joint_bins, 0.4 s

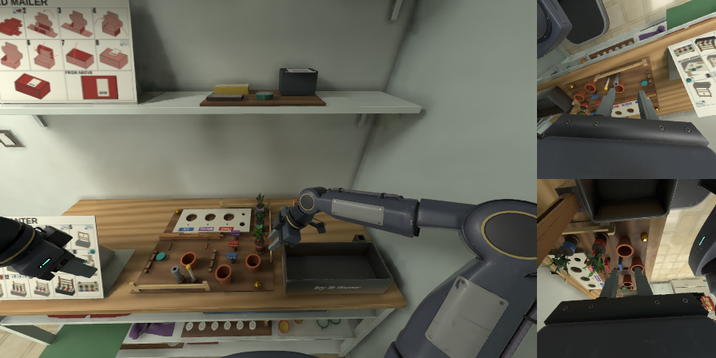R joints 17 29 47 106 -18 48 -54, 421 -18 199, 4 49 -87, -100 1 -4, 29. L joints -15 -24 -32 101 -22 83 -43, 274 417 322, 23 -11 -97, 42 91 0, 40. Torso joints 548. Base. Camera 59 -1 718, 81 -1 -59, -1 -100 0

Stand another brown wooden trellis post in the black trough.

67 183 103 75 104 132 157 67 128 128 128 128 128 128 128 93 128 128 128 128
